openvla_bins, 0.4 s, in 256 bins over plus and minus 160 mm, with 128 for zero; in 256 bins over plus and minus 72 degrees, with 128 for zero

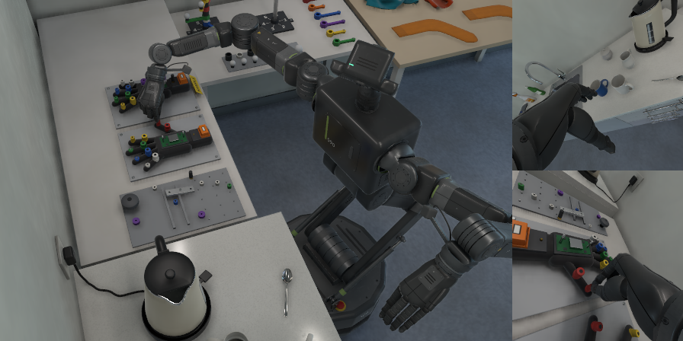R -344 -182 1836, -5 67 74, -27 71 -65, 0, tips 14 42 125, 17 52 126, 6 44 65, -10 42 57, -22 41 52. L 320 282 1132, -4 62 79, 83 -42 37, 96, tips 15 12 123, 21 -106 124, 4 -106 125, -13 -107 122, -28 -104 102. Base. Camera 2250, 4 -62 -78

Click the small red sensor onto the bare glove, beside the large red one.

130 129 128 128 128 127 0 127 128 128 128 128 128 128 128 129 128 128 129 128 128 128 128 128 128 128 128 128 255 128 128 128 128 128 128 128 128 128 128 128 128 128 128 128 128 128 128
